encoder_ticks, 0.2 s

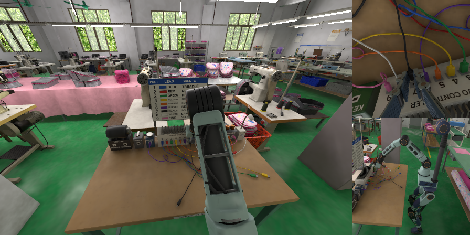R joints -7 43 -17 95 32 25 -31, 655 -48 88, 35 1 -94, -1 100 1, 13. Torso joints 364. Base. Head -6 32. Camera 9 126 722, 84 -9 -53, -10 -99 0
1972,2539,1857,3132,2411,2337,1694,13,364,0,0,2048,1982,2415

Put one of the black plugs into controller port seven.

1976,2561,1857,3098,2410,2348,1699,0,364,0,0,2048,1982,2414
